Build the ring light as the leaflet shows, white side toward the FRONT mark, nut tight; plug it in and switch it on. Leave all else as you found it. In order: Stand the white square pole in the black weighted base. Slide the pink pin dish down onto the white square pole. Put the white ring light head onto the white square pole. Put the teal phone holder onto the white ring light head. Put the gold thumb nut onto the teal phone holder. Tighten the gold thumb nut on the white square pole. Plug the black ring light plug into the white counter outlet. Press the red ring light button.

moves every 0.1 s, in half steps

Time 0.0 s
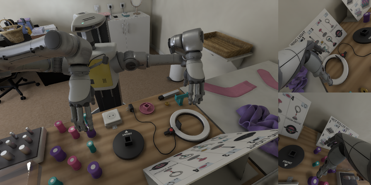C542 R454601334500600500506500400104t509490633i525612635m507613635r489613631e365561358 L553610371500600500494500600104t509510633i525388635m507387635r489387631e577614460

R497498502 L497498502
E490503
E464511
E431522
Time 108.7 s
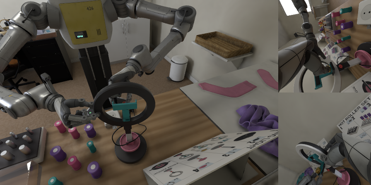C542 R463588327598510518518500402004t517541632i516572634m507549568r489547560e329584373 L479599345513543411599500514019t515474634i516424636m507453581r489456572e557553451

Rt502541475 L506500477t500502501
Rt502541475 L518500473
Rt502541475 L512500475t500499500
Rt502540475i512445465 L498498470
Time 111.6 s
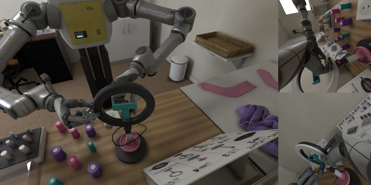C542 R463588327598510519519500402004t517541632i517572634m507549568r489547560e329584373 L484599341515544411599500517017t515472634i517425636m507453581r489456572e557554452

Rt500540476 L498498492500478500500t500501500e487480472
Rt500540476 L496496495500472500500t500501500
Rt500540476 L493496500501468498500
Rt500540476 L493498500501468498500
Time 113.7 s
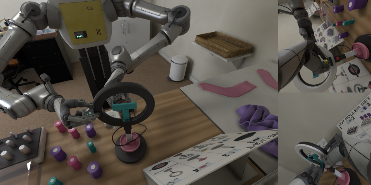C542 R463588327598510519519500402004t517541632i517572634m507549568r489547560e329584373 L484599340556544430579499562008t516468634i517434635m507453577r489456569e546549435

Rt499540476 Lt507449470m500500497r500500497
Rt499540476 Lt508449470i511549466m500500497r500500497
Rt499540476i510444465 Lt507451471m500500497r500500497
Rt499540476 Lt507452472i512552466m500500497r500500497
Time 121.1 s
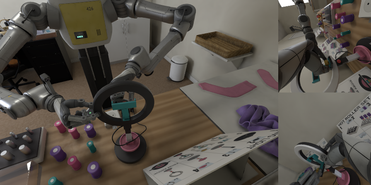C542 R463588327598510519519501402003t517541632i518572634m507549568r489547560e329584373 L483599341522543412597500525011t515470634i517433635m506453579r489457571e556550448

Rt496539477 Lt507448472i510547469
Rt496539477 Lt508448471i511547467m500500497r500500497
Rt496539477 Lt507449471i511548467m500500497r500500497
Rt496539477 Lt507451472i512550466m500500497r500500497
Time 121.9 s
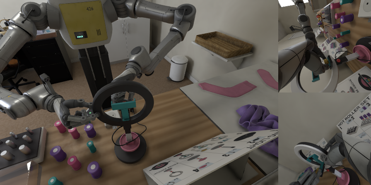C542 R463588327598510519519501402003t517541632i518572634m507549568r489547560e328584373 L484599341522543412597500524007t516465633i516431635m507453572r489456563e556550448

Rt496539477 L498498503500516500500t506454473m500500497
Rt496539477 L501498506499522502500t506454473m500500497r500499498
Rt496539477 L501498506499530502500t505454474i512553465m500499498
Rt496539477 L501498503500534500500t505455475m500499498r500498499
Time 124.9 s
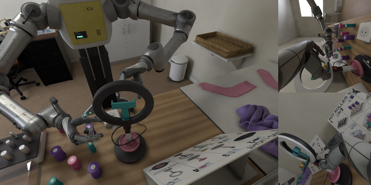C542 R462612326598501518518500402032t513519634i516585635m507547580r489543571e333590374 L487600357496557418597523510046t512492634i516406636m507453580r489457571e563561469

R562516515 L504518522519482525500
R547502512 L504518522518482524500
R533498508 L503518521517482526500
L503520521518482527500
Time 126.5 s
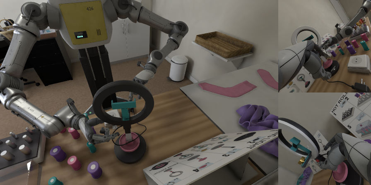C542 R474614328598500518518500402030t513519634i516583635m507547580r489543571e343596375 L492620375473584454536553576046t512492634i516406636m507453580r489457571e561581491

L507520519518482524500
L506522521518482524500
L506522521519480525500
L506522521519482525500
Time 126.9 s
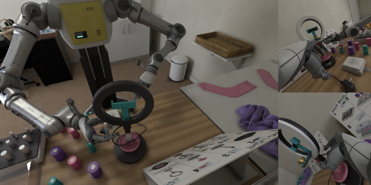C542 R474614328598500518518500402030t513519634i516583635m507547580r489543571e343596375 L493625380462584461515547587046t512492634i516406636m507453580r489457571e560586497

L506522521519482525500
L506522521519482525500
L506522521518482524500
L507524522518482524500
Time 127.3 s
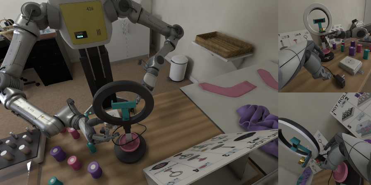C542 R474614328598500518518500402030t513519634i516583635m507547580r489543571e343596375 L495631384451581468495534594046t512492634i516406636m507453580r489457571e558589502

L507524522519482525500
L506522521519480525500e494508516
L506524521519480525500
L506526521519482525500
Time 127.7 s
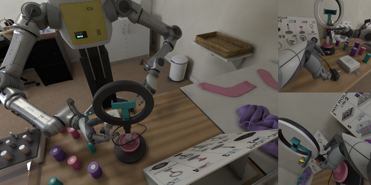C542 R474614328598500517517500402030t513519634i516583635m507547580r489543571e344596375 L496636389440575471476517595046t512492634i516406636m507453580r489457571e556591507

L501526520518484524500
L491530513516486520500
L484532506512488515500
L479528498
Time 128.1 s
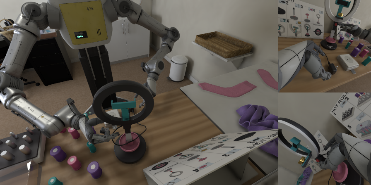C542 R474614328598500517517500402030t513519634i516583635m507547580r489543571e344596375 L494642391431567473464501593046t512492634i516406636m507453580r489457571e553596510

L479520496502498501500
L485510497
hold
hold
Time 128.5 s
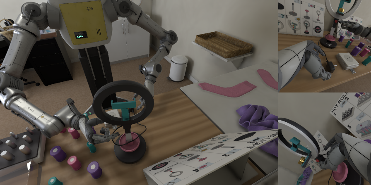C542 R474614328598500517517500402030t513519634i516583635m507547580r489543571e344596375 L492645391431567473463500593046t512492634i516406636m507453580r489457571e551600509

hold
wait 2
R496498499 L498498499
hold
hold
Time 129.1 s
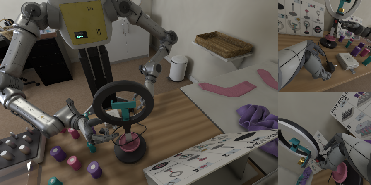C542 R474614328598500517517500402030t513519634i516583635m507547580r489543571e343596375 L492645390431567473463500593046t512492634i516406636m507453580r489457571e551600509

hold
Le511486488
Le523468477
Le530458470
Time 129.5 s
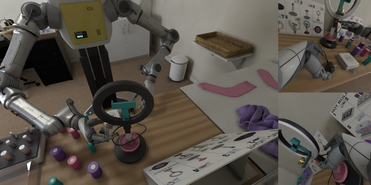C542 R474614328598500517517500402030t513519634i516583635m507547580r489543571e343596375 L492645390432567472463501593046t512492634i516406636m507453580r489457571e553597507

Le529456467
Le525458466
R498498503 Le521460468
Le519460467
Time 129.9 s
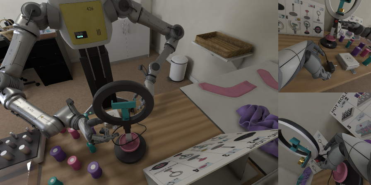C542 R474614328598500517517500402030t513519634i516583635m507547580r489543571e343596375 L492645390432567472463501593046t512492634i516406636m507453580r489457571e558588501

Le518462466
Le516462465
Le514464464
Le512466467
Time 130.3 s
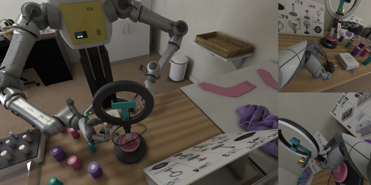C542 R474615328598500517517500402030t513519634i516583635m507547580r489543571e343596375 L492646390432567472463501593046t512492634i516406636m507453580r489457571e562580494

hold
hold
hold
L496500499
L487510498t501496500i500503500
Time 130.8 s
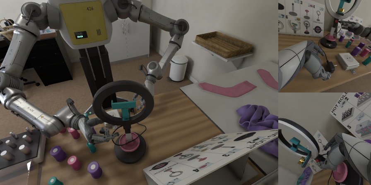C542 R474614328598500517517500402030t513519634i516583635m507547580r489543571e343596375 L492646390431567472463501593046t512492634i516406636m507453580r489457571e563578492

L475518498501498503500t501493500i500507500
L472520498t502490500i500510500e487532491
L477516499t502489501i500511500e487528494
L486510500i500511500e489522498
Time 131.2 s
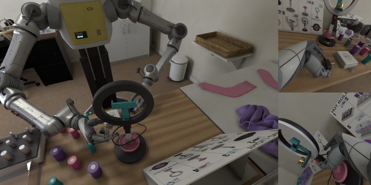C542 R474614328598500517517500402030t513519634i516583635m507547580r489543571e343596375 L487650389431566472463500593031t513482634i516416636m507453580r489457571e560583491

R499498502 L493504500t501493500i500511500e493516500
Lt501493500i500506500e497508498
Lt501492500i500506500
Lt501482496i503521494m500500498r500499499
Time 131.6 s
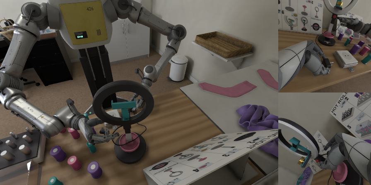C542 R474615328598500517517500402030t513519634i516583635m507547580r489543571e343596375 L486650389431566472462500593022t514476635i516423636m507453580r489457571e560585491

Lt504463486i507541482m500500496r500500497
Lt506451476i510551471
Lt506453478i509547475m500500496r500500497
Lt506451476i510549472m500500497r500500497
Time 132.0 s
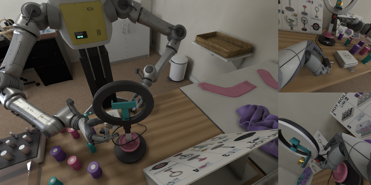C542 R474614328598500517517500402030t513519634i516583635m507547580r489543571e343596375 L486650389431566472462500593018t515473633i516424635m507453576r489457568e560585491

L497496501t505454477i510553470m500500497r500500497
L497486501t505456478i511556469m500500497r500500497e501496498
L497472501501500498500t504458479i511558468m500500497r500499497e507480493
L493450500502500494500t504459480m500500497r500499497e518448469
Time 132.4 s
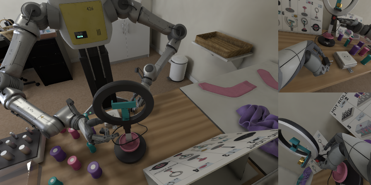C542 R474615328598500517517500402030t513519634i516583635m507547580r489543571e343596375 L486648389431567472462500593016t516469632i516420634m507453572r489456564e560583491

L487436494503500488500t504459479m500500497r500499497
L481444489509500479500t504459480m500499497
L474460485512500472500t504459480r500499498
L471472486513500466500t504459480
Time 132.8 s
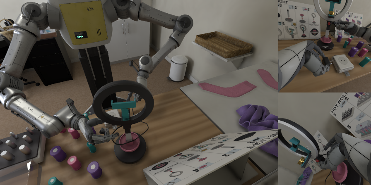C542 R474615328598500517517500402030t513519634i516583635m507547580r489543571e343596375 L483637387441577475462500592017t516469632i516420634m507452569r489455561e564567476

L470482487516500465500t503459480m500499499r500498499e480440393
L468486486515500467500t503459480e471446392
L468486483513502466500t503459480
L468488483513502466500t503459480
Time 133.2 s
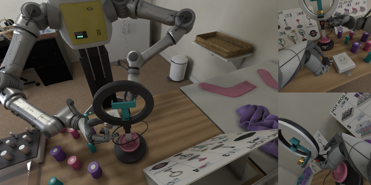C542 R474615328598500517517500402030t513519634i516583635m507547580r489543571e343596375 L477635384462591484462500592017t516469632i516420634m507451568r489453560e559556455

L468488483516500465500t503459480
L468490483514500464500t503459480
L465490484513500466500t503459480e432466404
L465492484513500466500t503459480e424462406
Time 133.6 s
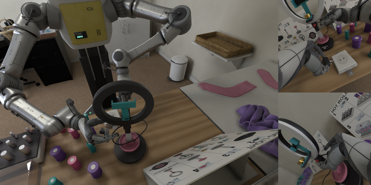C542 R474615328598500517517500402030t513519634i516583635m507547580r489543571e343596375 L472633381485599494462500592017t516469632i516420634m507451568r489453560e547549435

L465492484513500466500t502459480
L466492482513500466500t502459480
L466492482513500466500t502459480
L465494484515500467500t502459480
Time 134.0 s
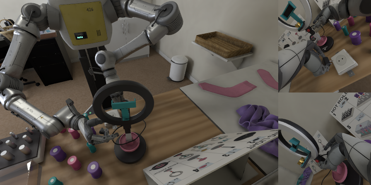C542 R474614328598500517517500402030t513519634i516583635m507547580r489543571e343597375 L467632377510599504462500592017t516469632i516420634m507451568r489453560e529542418

L466496482514500468500t502459480e407480441
L466496482512500467500t502459480e403482447
L467496485512500467500t502459480
L467500485512502467500t502459480
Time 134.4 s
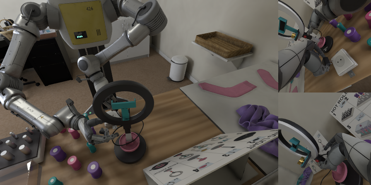C542 R474615328598500518518500402030t513519634i516583635m507547580r489543571e343596375 L461632374534593515461500592017t516469632i516420634m507451568r489453560e509539407

L468500483512502467500t502459480
L471504486512500467500t502459480
L473506487512500472500t501459480
L477516492508500477500t501459480
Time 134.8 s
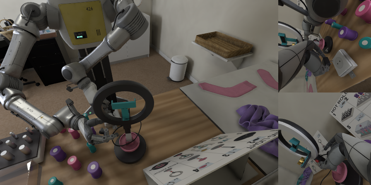C542 R473615328598500517517500402030t513519634i516583635m507547580r489543571e343596375 L455632370555581523462499592017t516469632i516420634m507451568r489453560e490541401

L484524494505500482500t501459480
L492524497504502491500t501459480i510559468
L497520501502502497500t501460480
L501510503t501460480e487506498
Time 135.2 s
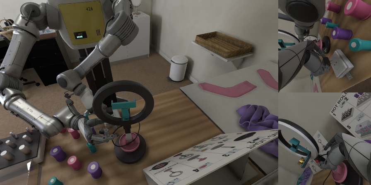C542 R474615328598500517517500402030t513519634i516583635m507547580r489543571e343596375 L453637369562574526462499592017t516469632i517420634m507451568r489453560e482546400

L501502503t501460480e496500499
Lt501459480e500502500
Lt501460480
Lt501460480
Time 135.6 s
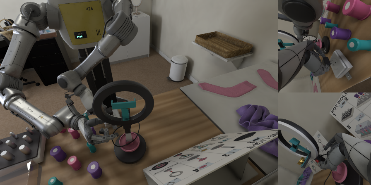C542 R474615328598500517517500402030t513519634i516583635m507547580r489543571e343596375 L453638369562574526462499593017t516469632i517420634m507451568r489453560e482546400

Lt501460480
L502498504t501460480
L504498505t500460480
Lt500460480
Lt500460480
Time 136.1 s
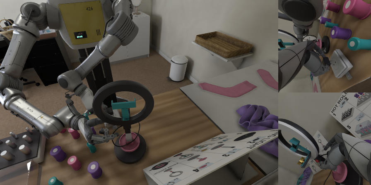C542 R474615328598500517517500402030t513519634i516583635m507547580r489543571e343596375 L453638369562575525462500593017t516469632i517420634m507451568r489453560e482546400

Lt500460480
Lt500460480
L501500503498500499500t500460480
L501502506498500496500t500460480
L503504509497500493500t500460480
L503506509496502492500t500460480
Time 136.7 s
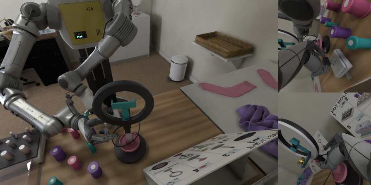C542 R474615328598500517517500402030t513519634i516583635m507547580r489543571e343596375 L454639370564573525462502593017t516469632i517420634m507451568r489453560e481547400

L502506508497502493500t500460480
L501506510497502493500t500460480
L502506508t500460480
L501508506t500460480
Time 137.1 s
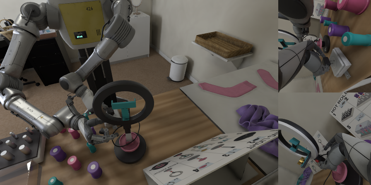C542 R474615328598500517517500402030t513519634i516583635m507547580r489543571e343596375 L454640371567571522464505593017t516469632i517420634m507451568r489453560e479549400

L502508504t500460480
L502508501t500460480
L502510501t500460480
L503510502498500499500t500460480
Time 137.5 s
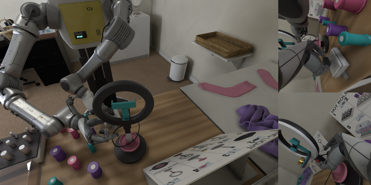C542 R473614328598500517517500402030t513519634i516583635m507547580r489543571e343596375 L454642371567571522464505593017t515469632i517420634m507451568r489453560e478551400

L503510502t500459480
L503514502t500459480
L505516503t500459480
L505514503t500459480
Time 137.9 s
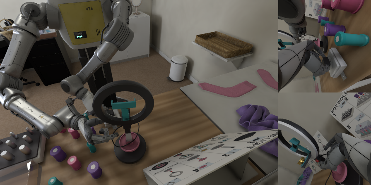C542 R474614328598500517517500402030t513519634i516583635m507547580r489543571e343596375 L454644371568570522464506593017t515469632i517421634m507451568r489453560e477552400

L505514503t499459480
L505518503t499459481
L505522503t506456477i510556472
L505526503t506456477
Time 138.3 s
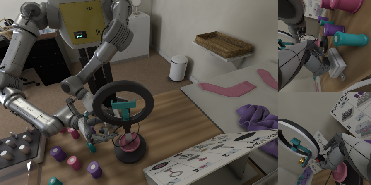C542 R473614328598500517517500402030t513519634i516583635m507547580r489543571e344596375 L454645371568570522464506593017t515469632i516420634m507451568r489453560e477553400

L505528503t505456477
L507530504t505457477
L507530504t505457478
L503498499500500500500t505457478
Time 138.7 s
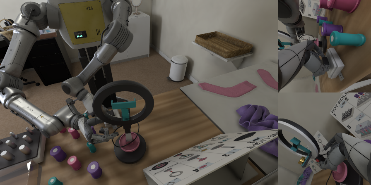C542 R474614328598500517517500402030t513519634i516583635m507547580r489543571e344596375 L454647371568570521464507593017t516468632i515419634m507451568r489453560e477555401

L503494499502500501500t505457478
Lt505457477i511557472
Lt505456477i511556473
L503498502t505457477
